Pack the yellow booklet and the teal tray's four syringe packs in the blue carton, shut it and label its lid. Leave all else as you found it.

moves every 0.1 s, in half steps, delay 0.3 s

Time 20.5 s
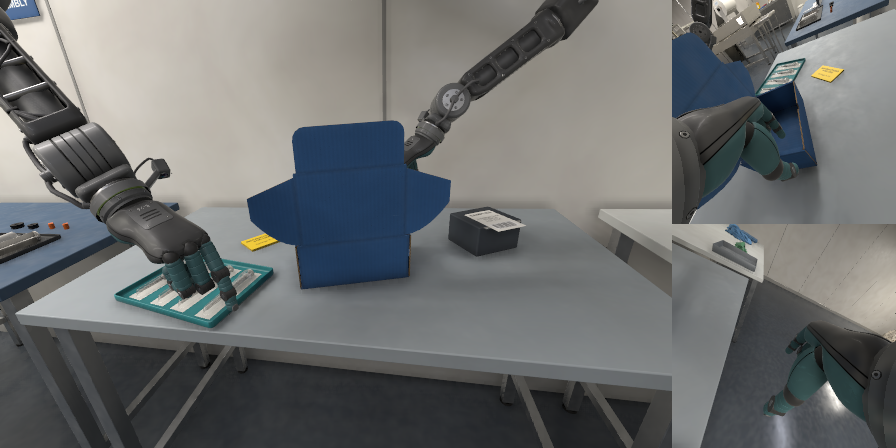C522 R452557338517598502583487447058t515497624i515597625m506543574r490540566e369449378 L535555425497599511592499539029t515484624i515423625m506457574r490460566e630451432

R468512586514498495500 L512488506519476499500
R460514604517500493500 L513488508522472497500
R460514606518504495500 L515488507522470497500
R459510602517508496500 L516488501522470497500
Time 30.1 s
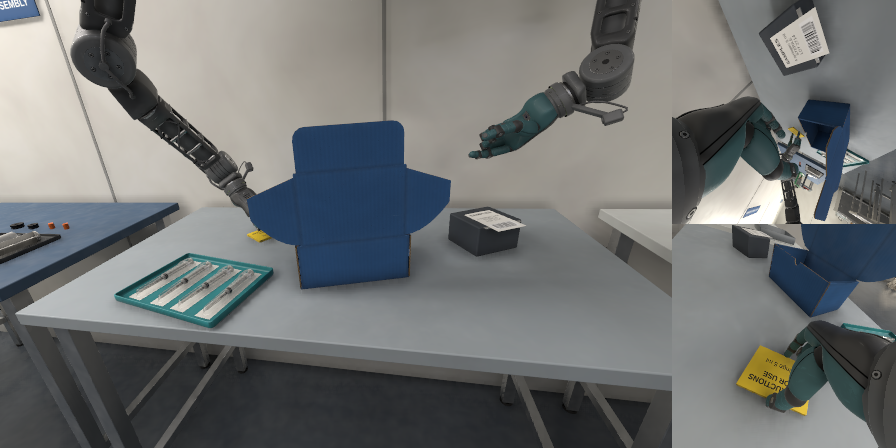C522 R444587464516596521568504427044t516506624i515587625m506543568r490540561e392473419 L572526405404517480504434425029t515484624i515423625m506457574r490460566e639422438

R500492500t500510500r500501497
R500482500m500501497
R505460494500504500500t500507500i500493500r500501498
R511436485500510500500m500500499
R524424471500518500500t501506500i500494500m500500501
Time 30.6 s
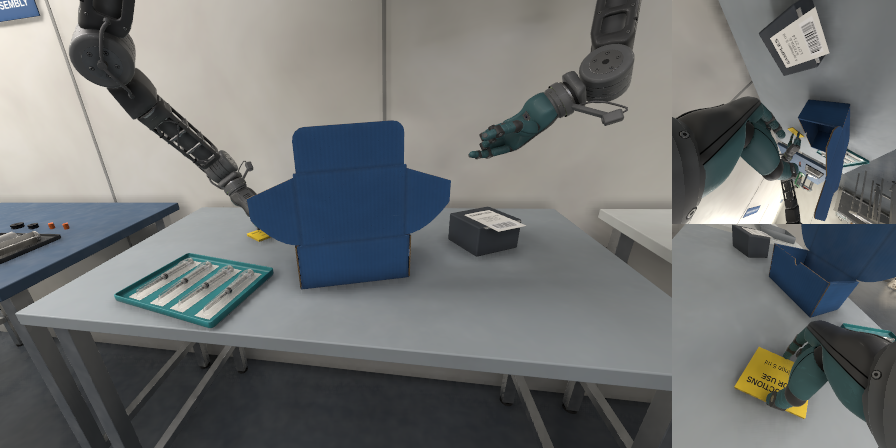C522 R444586464516597521568505427041t515508624i515583626m506544565r490542558e390472418 L572526405404517480504434425029t515484624i515423625m506457574r490460566e639422438

R541424457499522498500i500495500r500500501
R554432445499520498500m500500502e474478484
R562442439500518500500r500500502
R567450436500518500500
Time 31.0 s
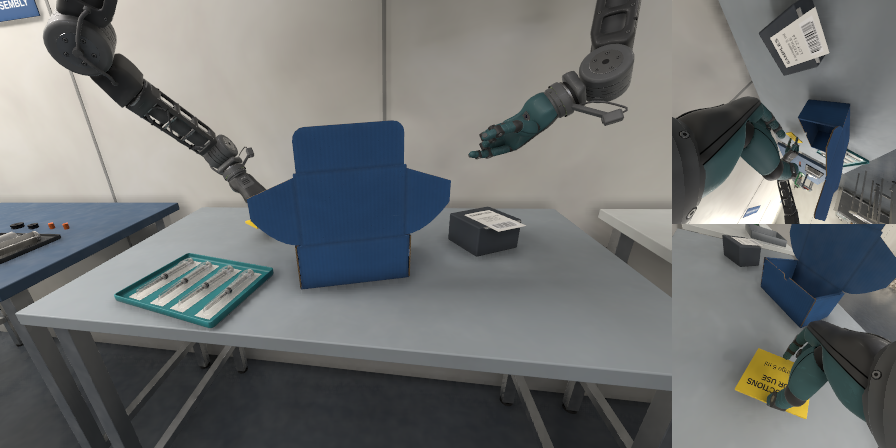C522 R448572460517597520561505421041t515507625i515583626m506545564r490542557e381464417 L572526405404517480504434425029t515484624i515423625m506457574r490460566e639422438

R570454436499518498500
R572460435499516498500t500505500m500499501r500499501
R573466434500516500500
R575470433499516498500e522522499
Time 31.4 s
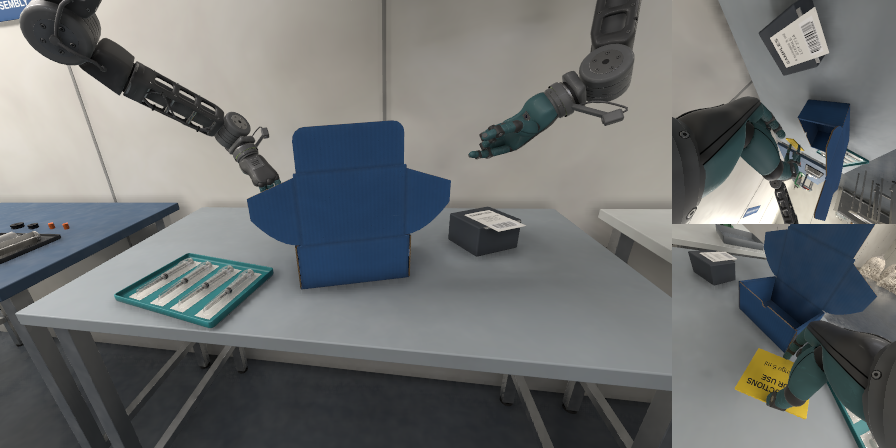C522 R462560446520597517549505413041t516507625i515583626m506545566r490542559e379462415 L572526405404517480504434425029t515484624i515423625m506457574r490460566e639422438

R575474430499516498500e527528500
R575482430500518500500e535534505
R577488432500518500500
R579496432499520498500
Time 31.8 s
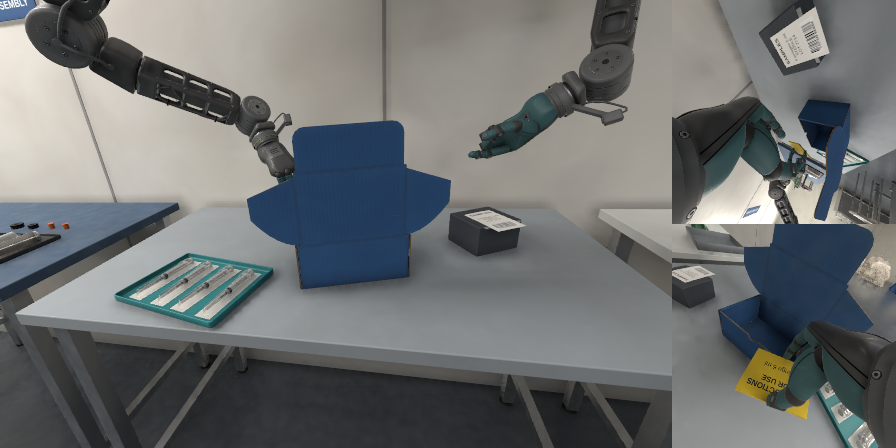C522 R478553432522596514539505408041t515507625i515583626m506544567r490541559e383466415 L572526405404517480504434425029t515484624i515423625m506457574r490460566e639422438

R578510433500522500500
R564524445500524500500
R544534462500522500500
R521528481500514500500
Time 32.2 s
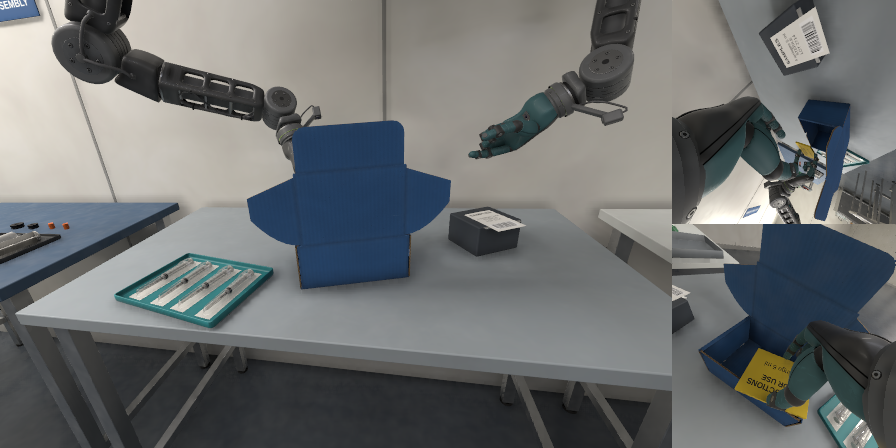C522 R495551416524596511525505403041t515507625i515583626m506544567r490541559e394475417 L572526405404517480504434425029t515484624i515423625m506457574r490460566e639422438

R507512493
hold
R500500500
hold
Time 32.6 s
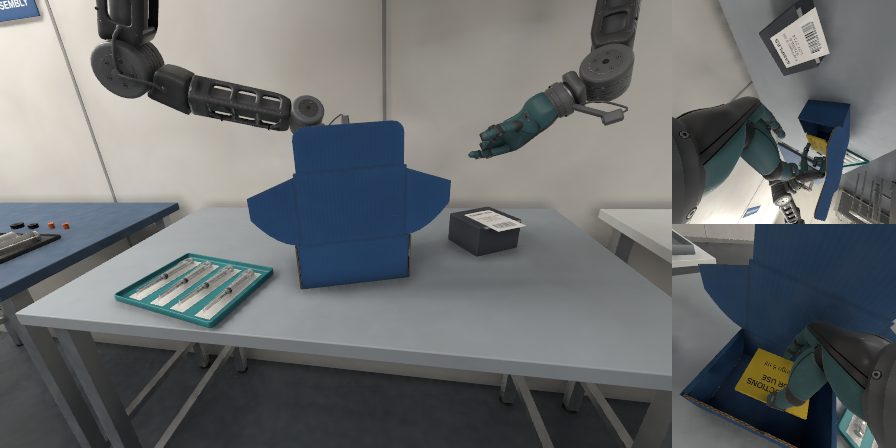C522 R503557409525596508512505401041t515507625i515583626m506544567r490541559e402479419 L572526405404517480504434425029t515484624i515423625m506457574r490460566e639422438

R498514501
R497536502
R497556500
R500568500
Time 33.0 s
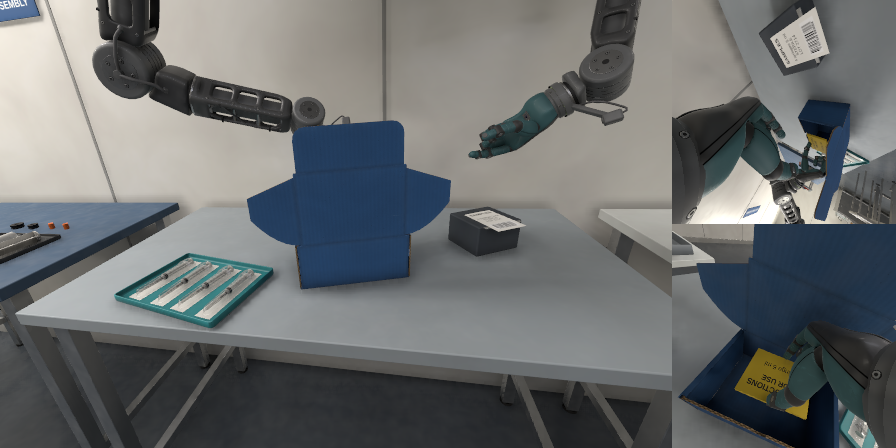C522 R503557409525596508512505401041t515507625i515583626m506544567r490541559e402480419 L572526405404517480504434425029t515484624i515423625m506457574r490460566e639422438

R498576501
R498576501
R499566498e534516489
R500550500e529512489
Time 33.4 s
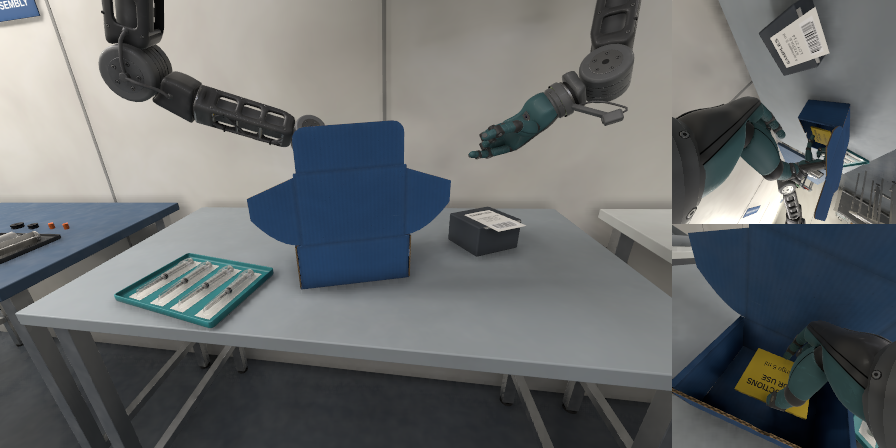C522 R503570409525596508512505401041t515507625i515583626m506544567r490541559e408482418 L572526405404517480504434425029t515484624i515423625m506457574r490460566e639422438

R500534500e523508494
R498524501e516506499
R500514500e509504499
R500506500
